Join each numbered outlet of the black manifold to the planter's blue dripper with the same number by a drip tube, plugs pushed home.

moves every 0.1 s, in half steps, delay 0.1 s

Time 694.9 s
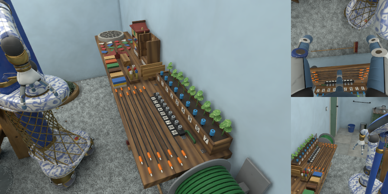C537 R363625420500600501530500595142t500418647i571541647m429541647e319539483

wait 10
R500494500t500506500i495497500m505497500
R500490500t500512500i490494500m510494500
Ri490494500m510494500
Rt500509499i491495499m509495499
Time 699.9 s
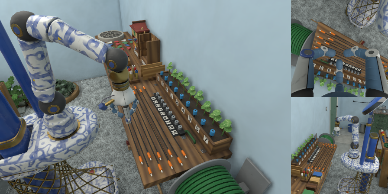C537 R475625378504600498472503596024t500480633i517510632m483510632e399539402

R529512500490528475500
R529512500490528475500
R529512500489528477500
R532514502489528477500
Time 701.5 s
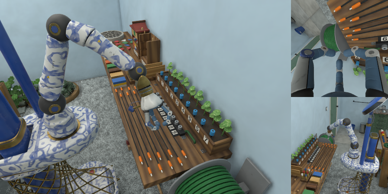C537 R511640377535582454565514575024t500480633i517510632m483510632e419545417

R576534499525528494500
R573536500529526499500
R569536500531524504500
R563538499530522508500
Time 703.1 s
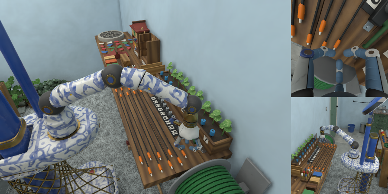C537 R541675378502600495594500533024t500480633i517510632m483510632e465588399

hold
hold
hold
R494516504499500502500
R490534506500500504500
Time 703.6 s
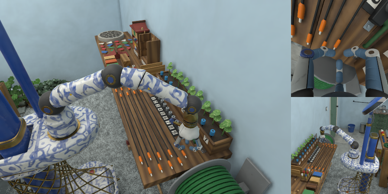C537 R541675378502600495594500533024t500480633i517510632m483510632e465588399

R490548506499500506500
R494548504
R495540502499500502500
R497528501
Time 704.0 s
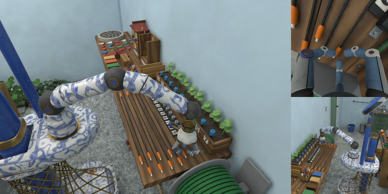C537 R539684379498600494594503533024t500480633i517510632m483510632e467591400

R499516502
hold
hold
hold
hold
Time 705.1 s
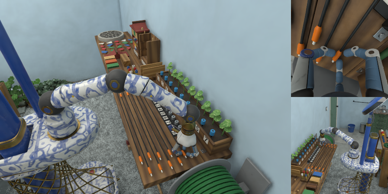C537 R539687379498600494594504533024t500480633i517510632m483510632e468594399

hold
Rt500500499i496498500m504498500
R500502500i498499500m499500500
Rt500502498i497498498m503498498
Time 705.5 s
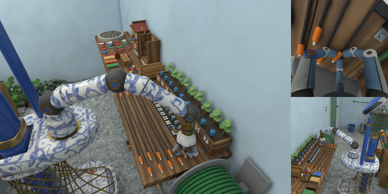C537 R539688379498600494594504533016t500484633i514508633m486509633e468593399

Rt500505497i495497496m505497496
Rt500506498i495497496m506496496
R500502500t500504498i496498497m504497497
hold
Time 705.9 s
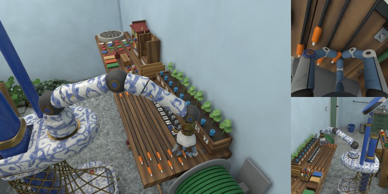C537 R539688379498600494594504533013t500485632i512508631m489508631e468594399

R500502500m502497498
hold
hold
Rt500504499i497496498m503496498
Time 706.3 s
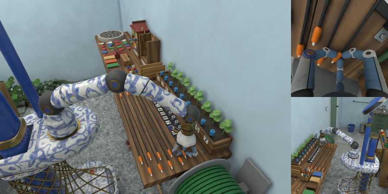C537 R539688379498600494594504533012t500485631i511508631m489508631e468594399

R500502500t500505498i496496497m504496497
hold
hold
hold
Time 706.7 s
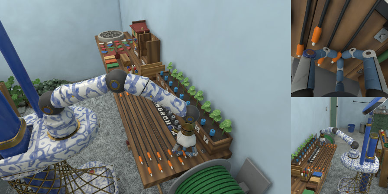C537 R539688379498600494594504533012t500486631i511508631m489509631e468594399

Rm504495497
hold
hold
R500488500t500508496i492494494m507494494
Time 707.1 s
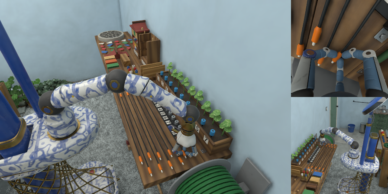C537 R539688379498600494594504533012t500486631i511508631m490508631e468594399

R500474500499502497500t500515490i483489485m516488485
R500462500497516488500t500522483i475484473m524484473
R499456502497532479500t500520486i478484478m520484478
R498456504497542474500t500517490i483485483m514486484
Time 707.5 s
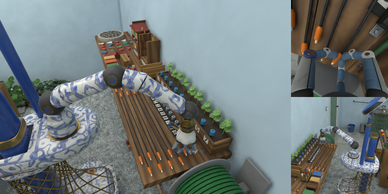C537 R539683379503600493597498525007t500487630i508509630m495509629e466589400

R497460505496548471500t500517489i482485481m515485482
R496464509499550471500t500520486i479483477m518483478
R494464513502550472500t500522484i477482473m520482474
R493464514505550471500t500523483i476481471m521481472
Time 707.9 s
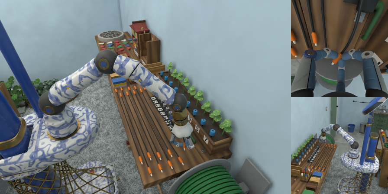C537 R539674380521597487597478491007t500488630i508509631m496509630e459576407

R492466516508550470500t500523482i475481470
R491470518510548469500m521481471
R490472520512548470500
R491476523515546469500
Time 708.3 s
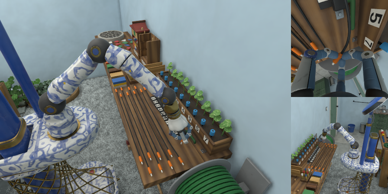C537 R538668384536592483581460457007t500488630i508509631m496510630e451568415

R491476523517544468500
R490478522520542467500
R489478523521542466500t500521484i477482473m519482474
R490480526522540464500t500519486i479483477m517483478
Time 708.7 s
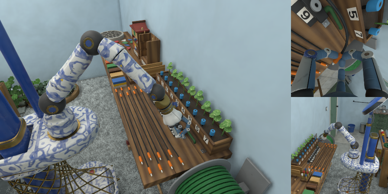C537 R536663388551584481551452429007t500488630i508509631m496510630e444562421

R489480528524538465500t500518488i480484479m516483480
R486484529526534464500
R486488533527532462500t500517489i481484481m515484482
R484496543531528459500
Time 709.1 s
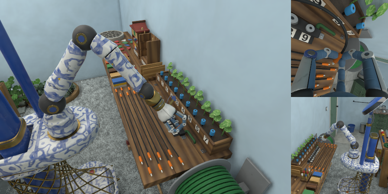C537 R534659394566572479517458411007t500488631i508509631m496510631e438557421

R485506555532520456500
R498514550531510453500t500519487i480484478m516483479
R511522541530502452500t500521484i477482474m518482475
R520526532528492451500t500523482i475481470m520481471
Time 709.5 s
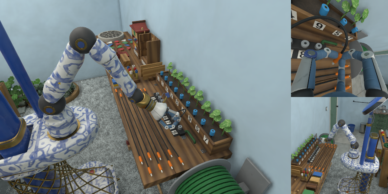C537 R533659405584552483494477403007t500488631i508509631m496510631e439556411

R525524527522482449500t500524481i474481469m521480470e579574474
R526524524517476446500e586592479
R525524521512476448500
R523522518506482461500
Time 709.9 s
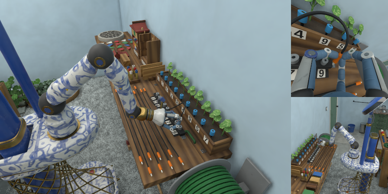C537 R538663411598520500501494400007t500489631i508510631m496510631e454570406

R518518513500488476500
R512512508499494488500t500523482i475481470m521480471
Rt500520486i479482476m517482477
Rt500518488i481484480m515483481
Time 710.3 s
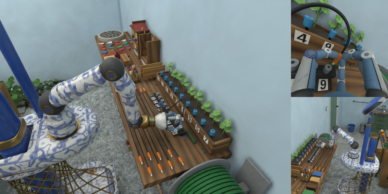C537 R542666414600505507507496400007t500489631i508510631m496510631e463583404

hold
hold
hold
hold
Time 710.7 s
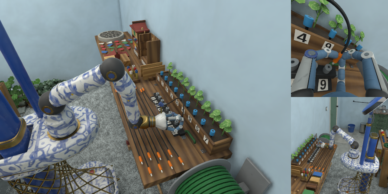C537 R542666414600505507507496400007t500488631i508510632m496510631e463583404

hold
hold
hold
R497504501503500499500
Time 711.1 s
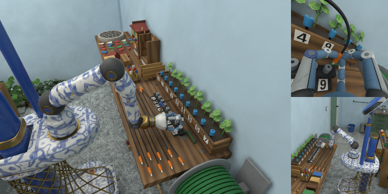C537 R542666414600505507507495400007t500488631i508510632m496510631e463583404

R496508505
R496510505503500499500
R496510503504500500500
R497512501505500498500
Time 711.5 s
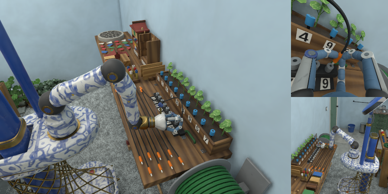C537 R541667414600504507507497400007t500488631i508510632m496510631e464585404

R500510500
R503510499
R505510498
R503508499502500501500
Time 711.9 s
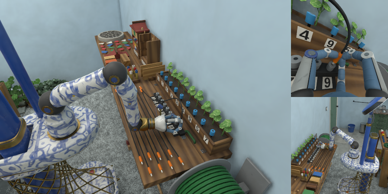C537 R541670414600503507507499400007t500488631i508510632m496510631e465588404

R500506500
R500508500t500519487i480483479m516483480
R500510500t500520485i478482475m518482476
Rt500522483i476481472m520481473
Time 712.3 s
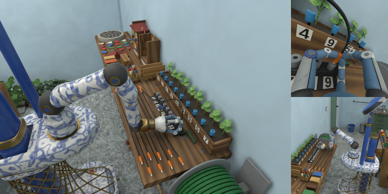C537 R541671414600503507507500400007t500488631i508509632m496510631e466589404

R500508500t500524480i474480467m522480468
hold
hold
R500510500m521480469
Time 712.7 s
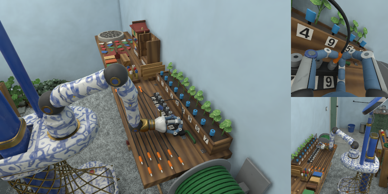C537 R541671414600503507507500400007t500488631i508509632m497510631e466589404

R498514499
R498518499
R498520499
R498524499
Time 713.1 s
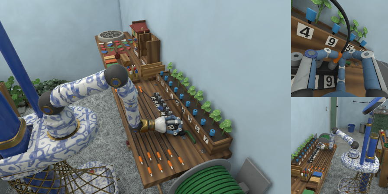C537 R541672414600503507507500400007t500488631i509509632m497510631e467590404

R499522497
R499524497
R499528497
R499528497
